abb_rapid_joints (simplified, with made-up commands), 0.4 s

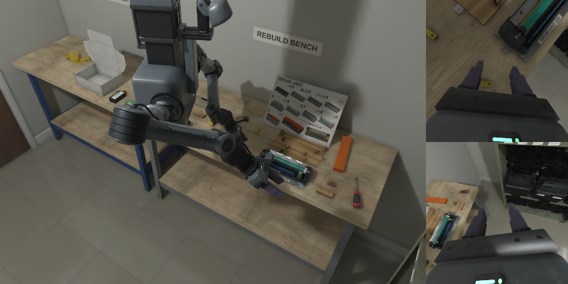R joints 3 128 -12 137 -23 -19 -42, 482 -380 423, 76 0 -64, 1 -100 0, 49. L joints 13 54 -83 128 47 -70 -132, 323 205 73, 55 5 -83, 11 -99 2, 60. Torso joints 578. Base. Camera 402 -1153 1316, -14 73 -67, 99 17 -2
T_ROB_R: MoveAbsJ [2.7,127.8,-11.7,137.1,-23.3,-18.7,-42.0], v10, fine, tool0;
T_ROB_R: g_MoveTo 48.6;
T_ROB_L: MoveAbsJ [13.2,54.5,-83.1,128.5,46.7,-69.6,-132.2], v10, fine, tool0;
T_ROB_L: g_MoveTo 59.7;
Set_torso [578.0];
Set_base [0.0,0.0,0.0];

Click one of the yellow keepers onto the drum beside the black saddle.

T_ROB_R: MoveAbsJ [2.7,127.9,-11.6,137.2,-23.3,-18.7,-41.8], v10, fine, tool0;
T_ROB_L: MoveAbsJ [14.4,51.8,-94.0,126.5,68.6,-69.9,-141.9], v150, fine, tool0;
Set_base [0.0,0.1,0.0];
